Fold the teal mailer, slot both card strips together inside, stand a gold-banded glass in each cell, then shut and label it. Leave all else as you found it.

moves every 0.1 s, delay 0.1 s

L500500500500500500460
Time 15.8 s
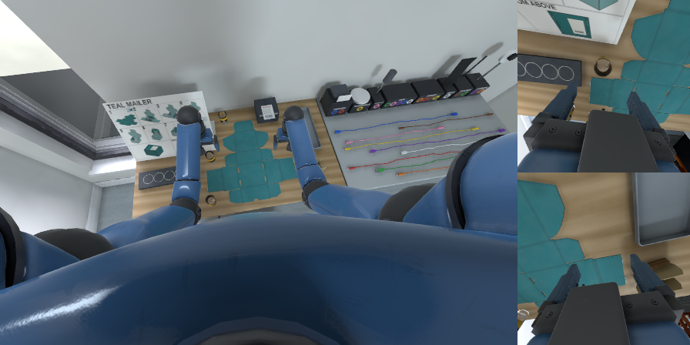C568 R531706368500600500599500513094e545643290 L439691354500600500599500513094e443644275

L499502487502504499460
L498504468504510499460
R500499499 L498506455505513498500
L498505452506513498460
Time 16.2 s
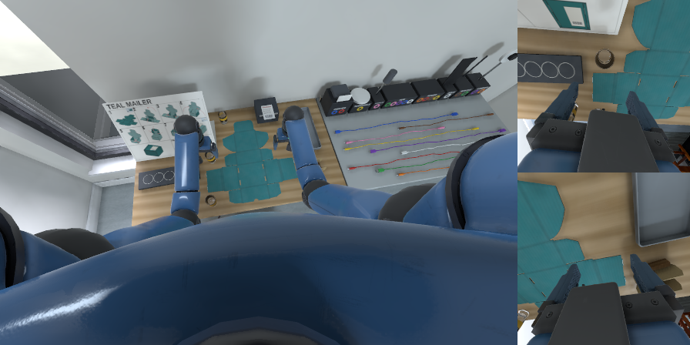C568 R531707368500600500599500513094e545643289 L439692344501600504600498503082e443646266

L497504452505512498460
L498504453504511498473
L498504454502510499500
L498504453501509499500
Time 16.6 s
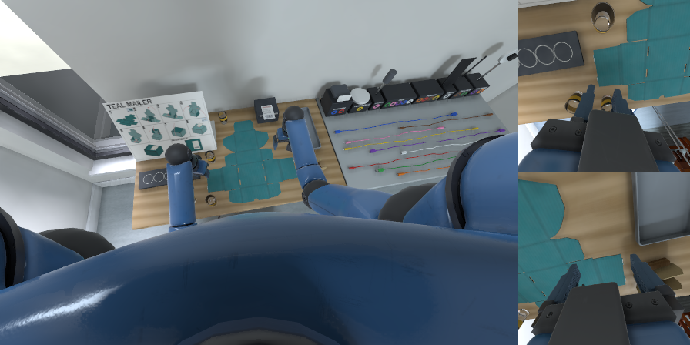C568 R531706368500600500599500513094e545643290 L438694323506599511599496485034e444650242

L497504454501508499500
L497504455500507498500
L499506464500507498500
L499508477500506499500
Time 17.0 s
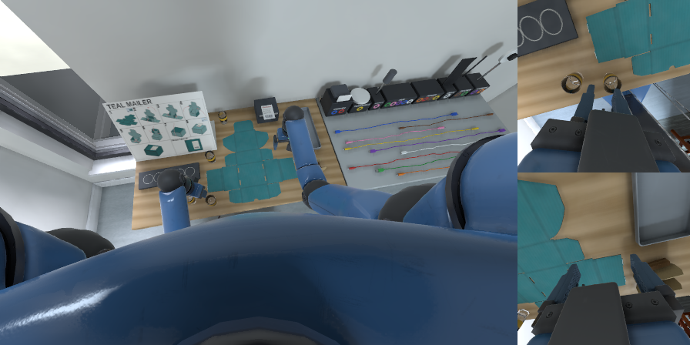C568 R531706368500600500599500513094e545643290 L437696303510599511596494473034e449647221

L499507488500504500500
L500506496500503500500
L500504499
hold
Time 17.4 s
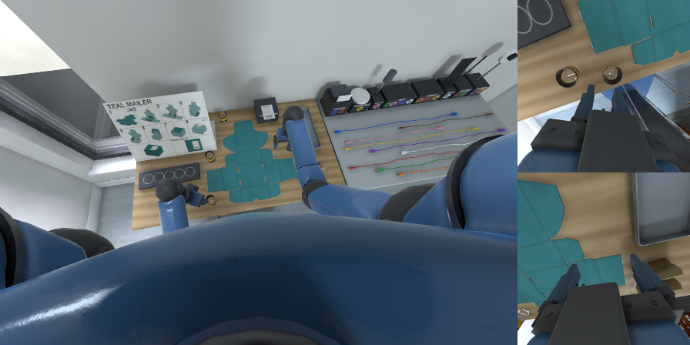C568 R531706368500600500599500513094e545643290 L437699298511599511594493467034e451645215

hold
L501501501
L503507507
L505513512
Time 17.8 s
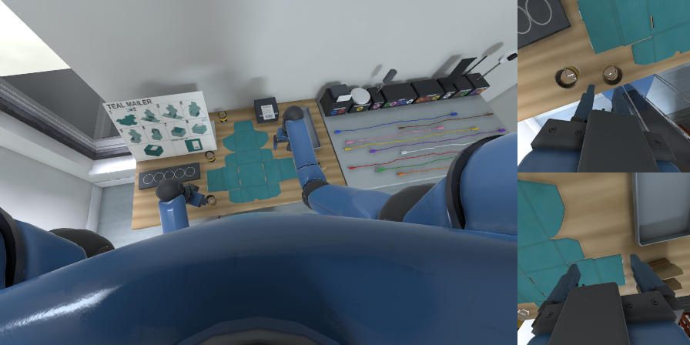C568 R531706368500600500599500513094e545643290 L437700299511599511594493467034e451645215

L505515511
L504515508
L502517504
L501518502
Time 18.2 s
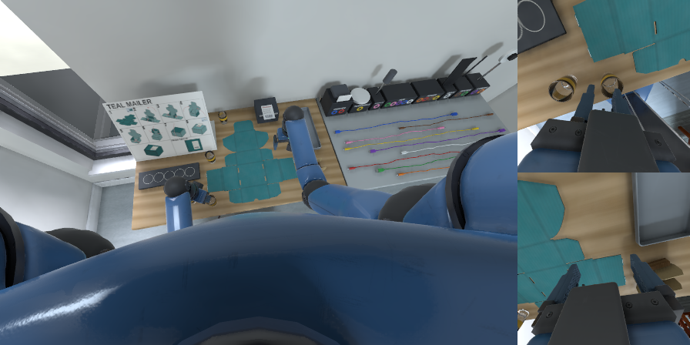C568 R531707368500600500599500513094e545643289 L439707303511599511594493467034e449646218

L501514501
L501510500
L500506500
hold
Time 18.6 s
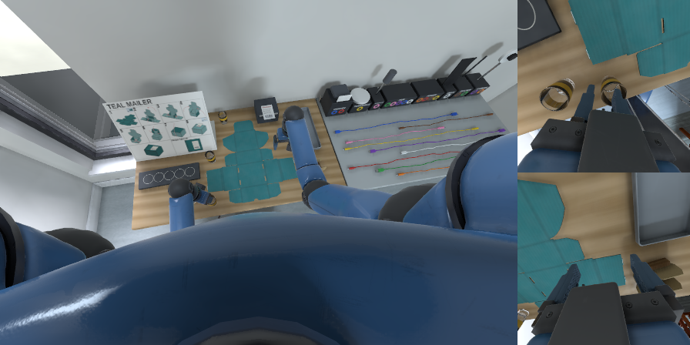C568 R531706368500600500599500513094e545643290 L440713304511599511594493467034e449647219

hold
L500499499500500500495
hold
hold
hold
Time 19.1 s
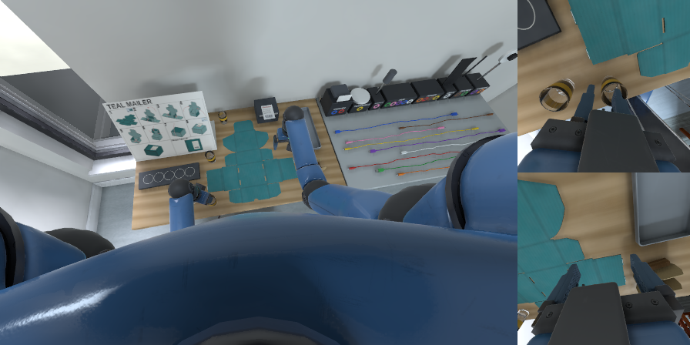C568 R531706368500600500599500513094e545643290 L439713304511599511594493467034e449647219

hold
L500500500500500500495
hold
L500500500500500500495
